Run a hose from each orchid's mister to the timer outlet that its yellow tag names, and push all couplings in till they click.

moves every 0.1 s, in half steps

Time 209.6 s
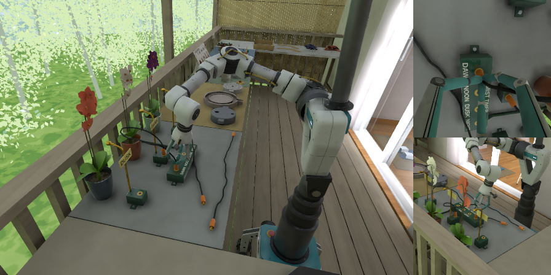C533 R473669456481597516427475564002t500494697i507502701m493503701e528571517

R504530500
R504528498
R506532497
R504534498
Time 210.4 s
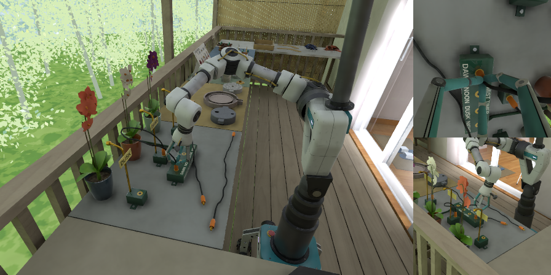C533 R473671456480597517427474564002t500496697i507505700m492505700e528572517

R502502500
R502494500
R504492498502500502500
R506492495505500506500
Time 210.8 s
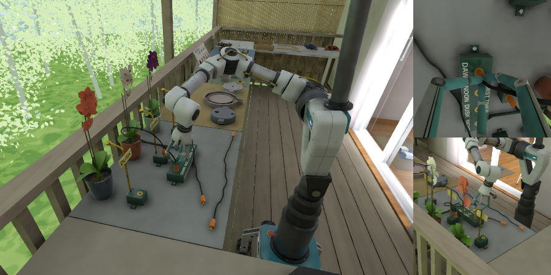C533 R473670456481597516427475563002t500494698i507503700m492503701e528572517

hold
Rt500504499i484493494m517492494
Rt500506498i482492493m518491493
Rt500507498i481491492m520491492
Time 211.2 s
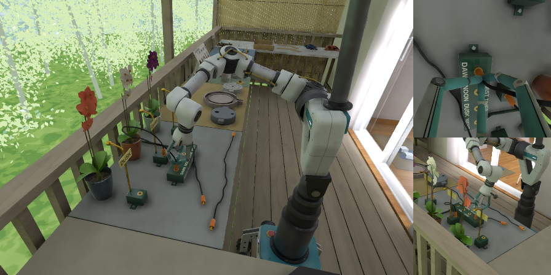C533 R473669456478596518428472563002t500493698i507502701m493502701e528571517

Rt500508497i479490491m521490491
Rt500509497i478490490m522489490
R502498498502500500500t500506498i482492492m518491492
Rt500496500i495500496m505499496
Rt500486501i509507498m491507498
Rt500483502i513510499m487509499
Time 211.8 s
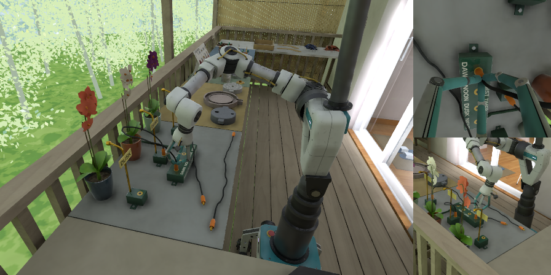C533 R473670456479596519428471563008t500488698i509504699m491504699e528570516

Ri513510500m486510500
R502498498i507505500m493504500
Ri501501500m499501500
hold
R504496496
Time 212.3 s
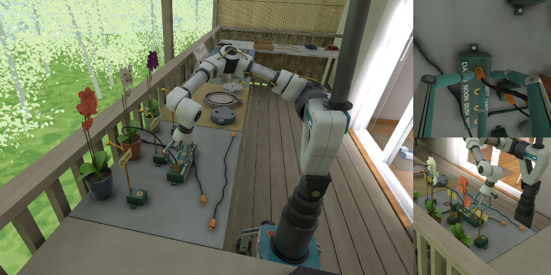C533 R473669456479596519428471563035t500476700i521512699m479512700e528570516

R506494495
R511482489
R518466484
R529444473498500500500
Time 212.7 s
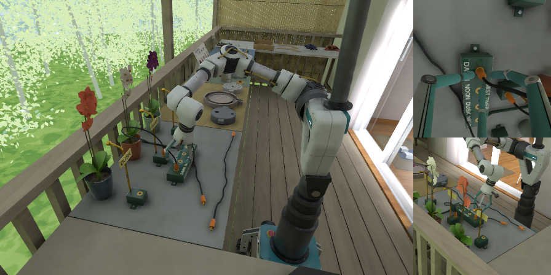C533 R474667455479596519428471563034t500476700i520512699m480512700e529569516

R539426466496502498500
R542418463487506493500e517466510
R543420465478512486500
R537434472468518481500
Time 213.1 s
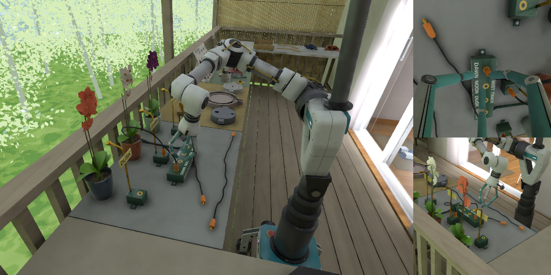C533 R481654448482597513429478567034t500476700i520512699m480512700e531563517

R532450477459522476500
R530468481455524473500
R528484483451526471500
R530498483451528471500
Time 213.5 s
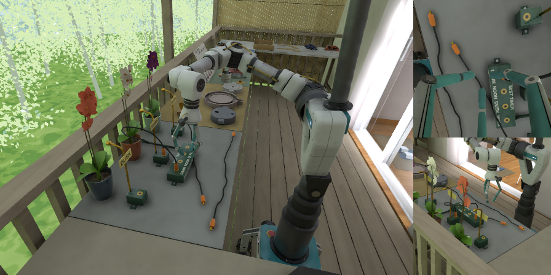C533 R488647443497599489438507578034t500476700i520512699m480512700e535569528

R530512483449528471500
R532526481451528471500
R532540481451526471500
R532552481451526471500e537606566
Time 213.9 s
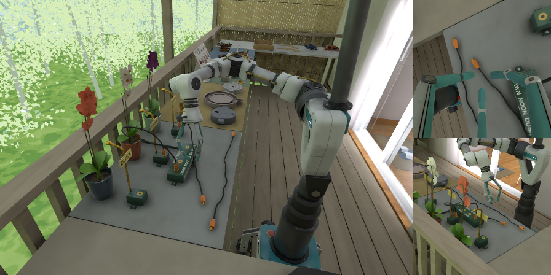C533 R494651438510591459456541580034t500476700i520512699m480512700e539584540

R532566483449526471500e543616564
R532574481453526473500
R530582479457524476500
R524582475466520481500
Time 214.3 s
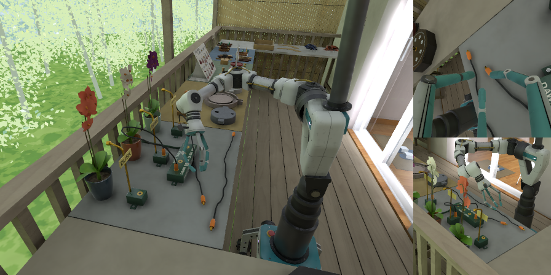C533 R499661434515575436475566571034t500476700i520512699m480512700e546603550

R519584474474514487500
R514578476481510490500
R510570477487506493500
R506554481494504497500
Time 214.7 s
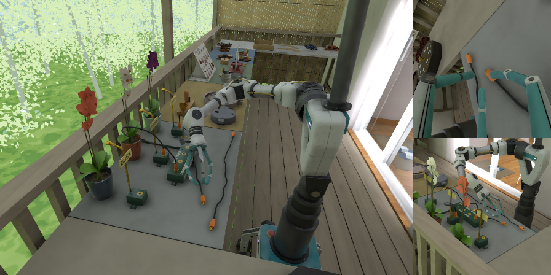C533 R502676429515562423487579561034t500476700i520512699m480512700e550618551

R503538486496502498500
R503522492
R502510496
hold
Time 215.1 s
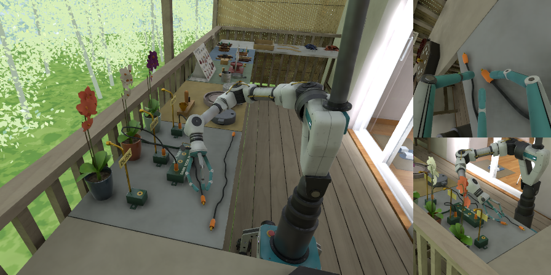C533 R502681427515560422488580559034t500476700i520512699m480512700e550623550

hold
hold
R502506498t500504500i497498500m503498500
R502514498500502500500t500505500i496497500m505497500e502502500
R504528498500504500500t500501500i500499500m501500500
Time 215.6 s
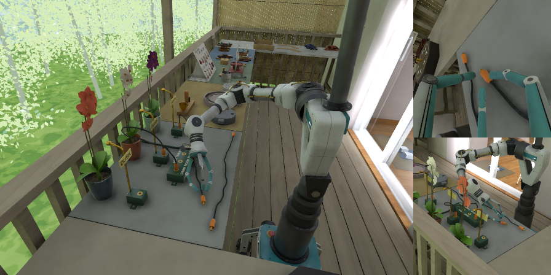C533 R502682427515560422488580559028t500480700i518511699m482510700e550623550

R504534498t500506498i494496498m507496498
R506534497t500502500i498499500m501499500
R502526498500502500500t500505499i494497499m506496499
R502516498t500500501i500501501m500500501
